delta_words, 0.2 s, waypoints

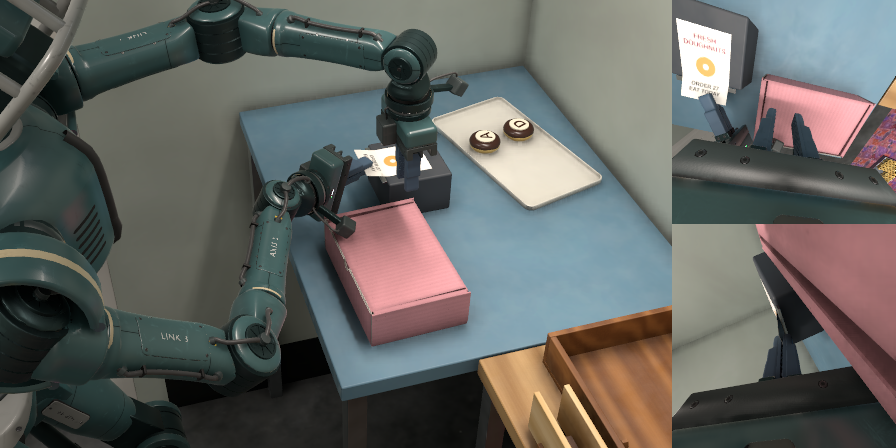R 33 973 1296, 64 21 74, -23 97 -7, 0. L 97 906 1179, 2 100 1, 30 0 -95, 23. Base. Camera 1877, -1 65 76, 100 1 0

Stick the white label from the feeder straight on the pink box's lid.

R up 2 tipaway 0 open 3 L right 0 B500500500
